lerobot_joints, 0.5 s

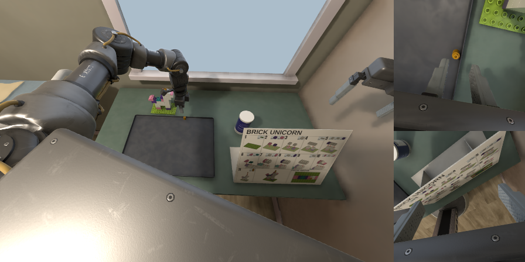R joints 130 30 -127 96 -72 32 151, 543 -287 427, 0 0 -100, 0 -100 0, 110. L joints 85 30 -116 72 -61 4 61, 583 317 98, -1 0 -100, 96 29 -1, 31. Torso joints 805. Head 23 58. Camera 113 26 736, 48 20 -85, 39 -92 0
{"right_j1.pos": 130.1, "right_j2.pos": 29.9, "right_j3.pos": -126.7, "right_j4.pos": 96.5, "right_j5.pos": -72.0, "right_j6.pos": 32.2, "right_j7.pos": 150.5, "right_grip.pos": 100, "left_j1.pos": 84.5, "left_j2.pos": 30.0, "left_j3.pos": -116.3, "left_j4.pos": 72.1, "left_j5.pos": -61.3, "left_j6.pos": 4.3, "left_j7.pos": 61.1, "left_grip.pos": 29, "t1.pos": 805.0, "pan.pos": 22.9, "tilt.pos": 58.4}

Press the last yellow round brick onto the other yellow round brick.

{"right_j1.pos": 130.1, "right_j2.pos": 29.8, "right_j3.pos": -126.7, "right_j4.pos": 96.5, "right_j5.pos": -72.0, "right_j6.pos": 32.2, "right_j7.pos": 150.5, "right_grip.pos": 100, "left_j1.pos": 79.6, "left_j2.pos": 27.6, "left_j3.pos": -116.4, "left_j4.pos": 67.5, "left_j5.pos": -57.9, "left_j6.pos": 2.9, "left_j7.pos": 59.8, "left_grip.pos": 29, "t1.pos": 805.0, "pan.pos": 22.9, "tilt.pos": 58.4}
